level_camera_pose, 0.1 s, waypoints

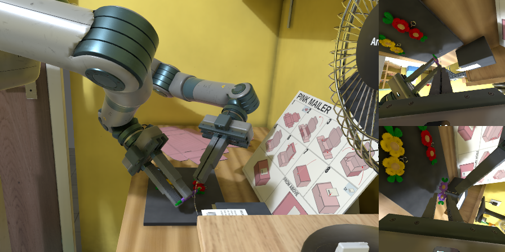R -1 363 618, 67 59 -45, 49 -81 -33, 28. L 42 319 640, -45 59 -68, 83 0 -55, 2. Base. Camera 416, 1 30 96, 100 -5 0
R500591405567559455549419467028 L510580410455559432583500445002 B500500500

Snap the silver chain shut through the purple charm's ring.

R495593407549581467567441455027 L507584414455559433583500444000
